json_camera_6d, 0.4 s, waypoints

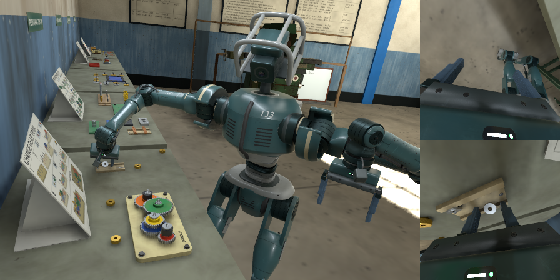R -457 101 1307, -27 57 78, -96 -11 -26, 45. L 350 177 784, -9 93 35, -83 -27 50, 110. Base. Camera 607, 10 -93 -34
{"right": {"position": [-0.457, 0.101, 1.307], "rotation": [0.062, 0.817, -0.573, -0.960, -0.107, -0.257], "gripper": 0.045}, "left": {"position": [0.350, 0.177, 0.784], "rotation": [-0.557, 0.243, -0.794, -0.825, -0.270, 0.496], "gripper": 0.110}, "base": [0.000, 0.000, 0.000]}

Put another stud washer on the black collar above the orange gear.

{"right": {"position": [-0.458, 0.101, 1.309], "rotation": [0.061, 0.818, -0.572, -0.960, -0.110, -0.259], "gripper": 0.016}, "left": {"position": [0.350, 0.177, 0.784], "rotation": [-0.557, 0.243, -0.794, -0.825, -0.270, 0.496], "gripper": 0.110}, "base": [0.000, 0.000, 0.000]}
